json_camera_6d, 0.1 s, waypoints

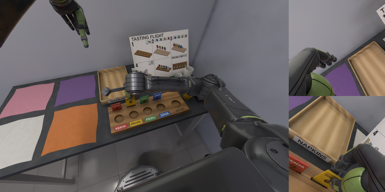R -75 11 579, 0 64 77, -29 -73 61, 0, tips 15 39 124, 23 54 125, 7 54 125, -10 43 56, -22 42 50. L -224 -225 422, 0 64 77, 31 73 -61, 96, tips 15 12 123, 21 -106 124, 4 -106 125, -13 -107 122, -28 -104 102. Base. Head -18 50. Camera 551, 0 -64 -77
{"right": {"position": [-0.075, 0.011, 0.579], "rotation": [-0.956, 0.228, -0.186, -0.295, -0.732, 0.614], "gripper": 0.000, "thumb": [0.015, 0.039, 0.124], "index": [0.023, 0.054, 0.125], "middle": [0.007, 0.054, 0.125], "ring": [-0.010, 0.043, 0.056], "little": [-0.022, 0.042, 0.050]}, "left": {"position": [-0.224, -0.225, 0.422], "rotation": [0.951, -0.236, 0.200, 0.309, 0.729, -0.611], "gripper": 0.096, "thumb": [0.015, 0.012, 0.123], "index": [0.021, -0.106, 0.124], "middle": [0.004, -0.106, 0.125], "ring": [-0.013, -0.107, 0.122], "little": [-0.028, -0.104, 0.102]}, "base": [0.000, 0.000, 0.000], "head": [-0.314, 0.871]}

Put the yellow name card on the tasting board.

{"right": {"position": [-0.077, 0.017, 0.587], "rotation": [-0.956, 0.228, -0.187, -0.295, -0.732, 0.614], "gripper": 0.000, "thumb": [0.016, 0.055, 0.119], "index": [0.022, 0.046, 0.122], "middle": [0.005, 0.046, 0.121], "ring": [-0.010, 0.043, 0.055], "little": [-0.021, 0.041, 0.051]}, "left": {"position": [-0.224, -0.225, 0.422], "rotation": [0.951, -0.236, 0.199, 0.309, 0.730, -0.610], "gripper": 0.096, "thumb": [0.015, 0.012, 0.123], "index": [0.021, -0.106, 0.124], "middle": [0.004, -0.106, 0.125], "ring": [-0.013, -0.107, 0.122], "little": [-0.028, -0.104, 0.102]}, "base": [0.000, 0.000, -0.001], "head": [-0.318, 0.872]}
